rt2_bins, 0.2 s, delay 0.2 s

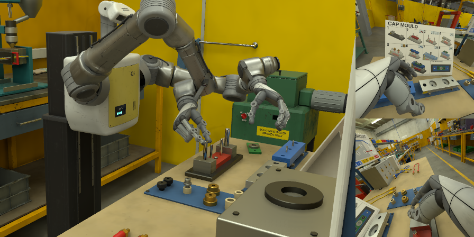R 536 -234 109, 77 -27 -58, -34 -94 -1, 4, tips 16 35 134, 17 62 136, 7 49 67, -11 47 60. L 670 -40 139, -3 -66 -75, -100 5 0, 71, tips 12 -7 134, 25 -94 136, 7 -95 135, -11 -95 131. Base. Camera 963 -1408 484, -39 89 -24, 91 41 3

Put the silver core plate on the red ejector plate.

0 139 96 133 131 135 154 195 127 125 128 128 132 128 128 128 131 128 128 131 143 92 112 151 126 125 81 128 128 128 128 128 128 128 128 128 128 128 128 128 128 128
